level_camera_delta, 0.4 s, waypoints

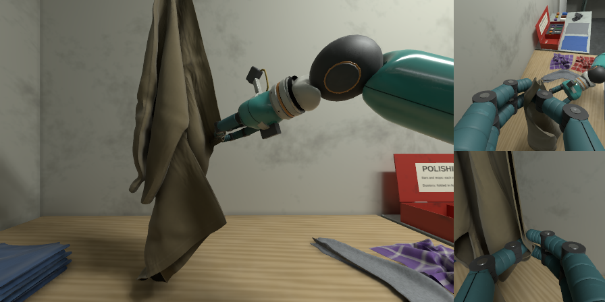R -11 -40 367, -65 25 71, 71 -11 69, 0, tips 0 -7 146, 12 4 146, -12 5 148. L -115 -362 351, 72 57 40, 32 24 -91, 0, tips 0 6 146, 12 -5 146, -12 -5 148. Base. Head 0 0. Camera 1110, 0 0 100, 100 0 0

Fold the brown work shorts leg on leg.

R517491506502500494500t500534477i500477486m500472483 L494502508501498498500t500468477i500524486m500528483 B500500500
